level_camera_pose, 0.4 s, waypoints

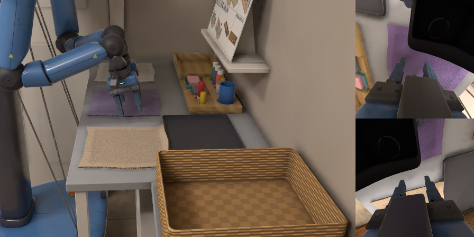R -134 579 1301, 24 97 2, 97 -24 9, 52. L -146 578 1426, 25 97 3, -96 25 -10, 50. Base. Camera 624, 2 42 91, 100 -4 0
R467645575524597502597476509052 L464644606525597503404525490050 B500500500

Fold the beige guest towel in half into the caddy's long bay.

R467635575 L464635606525597503404525490050
